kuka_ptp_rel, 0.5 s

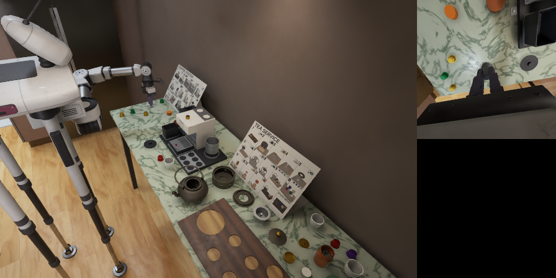R joints -85 101 79 111 76 96 -27, 636 216 190, 0 0 -100, -1 -100 0, 12. Torso joints 669. Base. Camera 193 -1096 964, 45 64 -62, 84 -54 4

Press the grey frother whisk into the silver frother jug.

PTP_REL {A1 15.85, A2 6.15, A3 -1.70, A4 -3.61, A5 -5.81, A6 0.61, A7 -13.54}
GRIP(0.0)
